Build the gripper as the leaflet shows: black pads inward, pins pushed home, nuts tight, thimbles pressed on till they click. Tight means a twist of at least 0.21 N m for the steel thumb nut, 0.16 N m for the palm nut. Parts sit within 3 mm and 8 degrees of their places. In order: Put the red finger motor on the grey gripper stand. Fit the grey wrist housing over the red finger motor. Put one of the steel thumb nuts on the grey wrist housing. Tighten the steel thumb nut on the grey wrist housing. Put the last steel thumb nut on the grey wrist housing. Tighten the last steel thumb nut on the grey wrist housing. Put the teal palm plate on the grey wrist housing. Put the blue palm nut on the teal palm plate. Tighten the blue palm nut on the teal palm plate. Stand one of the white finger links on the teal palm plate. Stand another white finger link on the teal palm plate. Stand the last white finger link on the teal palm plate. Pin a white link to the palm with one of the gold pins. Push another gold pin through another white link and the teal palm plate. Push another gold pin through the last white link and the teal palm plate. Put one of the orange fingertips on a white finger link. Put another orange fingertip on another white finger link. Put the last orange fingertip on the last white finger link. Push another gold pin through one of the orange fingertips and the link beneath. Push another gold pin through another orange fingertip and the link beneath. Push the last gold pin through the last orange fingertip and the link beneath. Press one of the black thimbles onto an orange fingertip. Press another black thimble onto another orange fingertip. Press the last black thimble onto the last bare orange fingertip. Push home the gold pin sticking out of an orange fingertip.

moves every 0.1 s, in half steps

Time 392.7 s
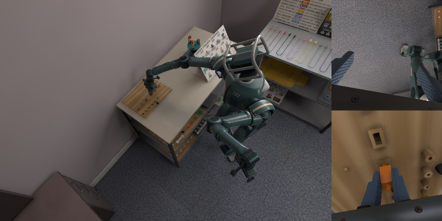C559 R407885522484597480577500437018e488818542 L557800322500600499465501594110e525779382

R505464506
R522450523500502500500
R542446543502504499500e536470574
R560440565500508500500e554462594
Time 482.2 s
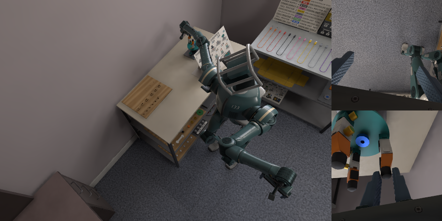C559 R504843648521586546409500542025e524788556 L588796299501600499437501578110e538775347

R500502500
hold
hold
hold
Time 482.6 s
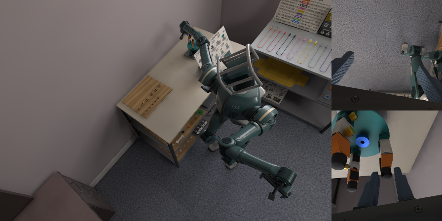C559 R505843648521586546409500542026e525788556 L588796299501600499437501578110e538775347

R497488492
R494476487498498498500
R494474487495488492500
R497484490492476487500
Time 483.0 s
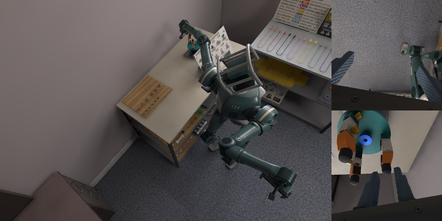C559 R504840646521586545408503538026e526785555 L588796299501600499437501578110e538775347

R499490494488462479500
R502492496485452473524
R501492494483448472500
R501492494483446472500
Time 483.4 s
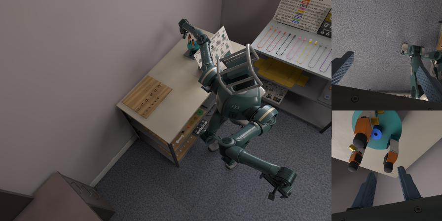C559 R504837645522588543403524501043e526784555 L588796299501600499437501578110e538775347

R501492494483446472500
R502492496483446472500
R502492496483444472500
R501492494481444472500
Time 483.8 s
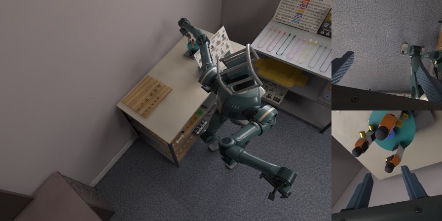C559 R504836644524588541415539464050e525783555 L588796299501600499437501578110e538775347

R503492494481446472500e488492497
R501494494481446472500
R501492494481444474500
R501492494481444474500
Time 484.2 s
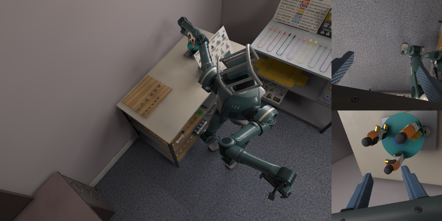C559 R504834643526589537446545429050e523782555 L587796299501600499437501578110e538775347

R504492496479444474500
R501494494479444474500
R501494494479444476500
R503492494479444476500
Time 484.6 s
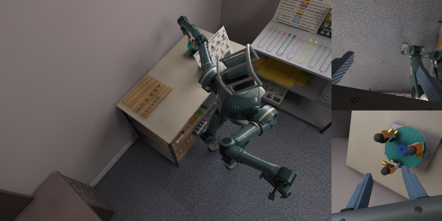C559 R505833641528590534488539409050e522782555 L587796299501600499437501578110e538775347

R503492494479444476500
R501494494479444476500
R503494494479444478500
R503494494477444478500
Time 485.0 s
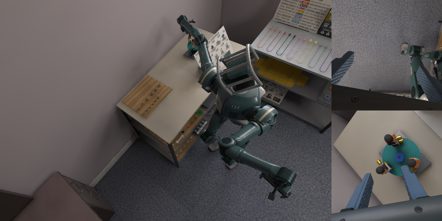C559 R505831640529590532532522408050e521782555 L588796299501600499437501578110e538775347

R503494494478446480500
R501498494480450482500
R502500496486462485500
R502502498491474491500
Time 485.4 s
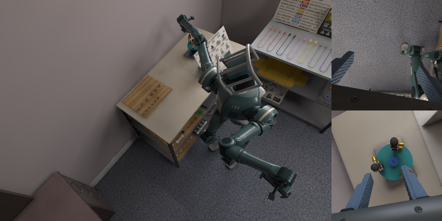C559 R506830639531591529566502425050e520782555 L588796299501600499437501578110e538775347

R502504500495488494500
R500502500498496498500
hold
hold
hold
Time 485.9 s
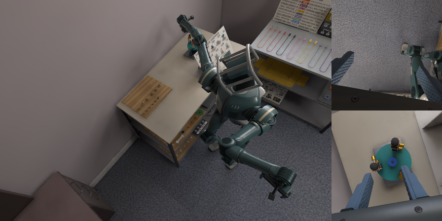C559 R506831639531591529569500427050e520783555 L588796299501600499437501578110e538775347

R500502500e502490498 L500496500
Re504486500 L500486500e500486500
Re504484502 L500478500e500478500
Re506484501 L500472500e500472500
